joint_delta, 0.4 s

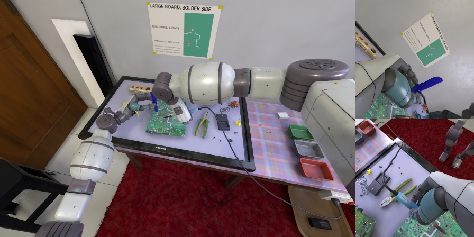R joints 110 21 -101 94 69 -95 -107, 730 -52 746, 66 -25 -71, -75 -27 -60, 13, tips 22 42 153, 30 75 154, 7 75 155. L joints 41 20 -6 89 103 -43 10, 769 132 783, 8 -100 0, -100 -8 0, 23, tips 21 -37 153, 30 -82 154, 6 -79 154. Torso joints 380. Base. Head 0 52. Camera 229 0 1323, 62 0 -78, 0 -100 0

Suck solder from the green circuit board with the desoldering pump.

R495469490459495517493487t503529488i499480492m500489495 L501485508477513493461485t501497500i500502499m500500500 T499 B500500500
